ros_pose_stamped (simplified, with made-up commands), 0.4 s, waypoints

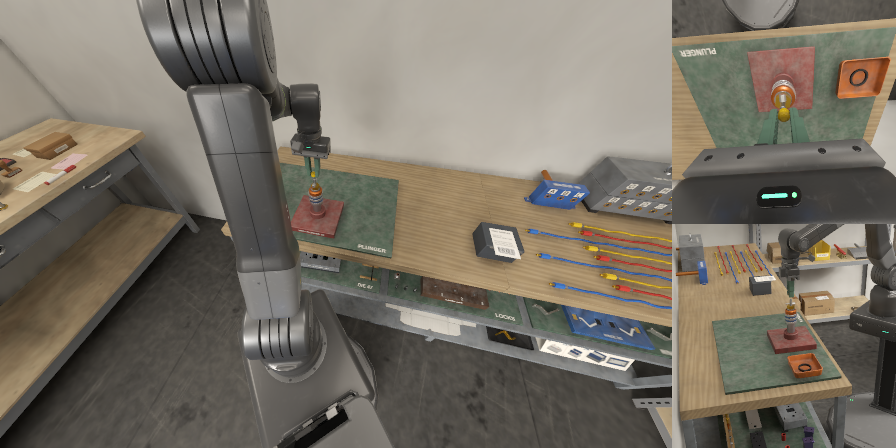R 472 -249 241, 0 0 -100, 64 77 0, 16. Base. Camera -101 -36 708, 56 -29 -77, -46 -89 0
pose: {position: {x: 0.4722, y: -0.2486, z: 0.2405}, orientation: {x: 0.340, y: 0.940, z: 0.001, w: 0.001}}
gripper: {position: 0.0162}
base: {forward: 0.0000, left: 0.0000, turn_left: 0.000}

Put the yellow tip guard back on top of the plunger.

pose: {position: {x: 0.4720, y: -0.2500, z: 0.2260}, orientation: {x: 0.346, y: 0.938, z: 0.000, w: -0.001}}
gripper: {position: 0.0062}
base: {forward: -0.0001, left: -0.0002, turn_left: 0.000}
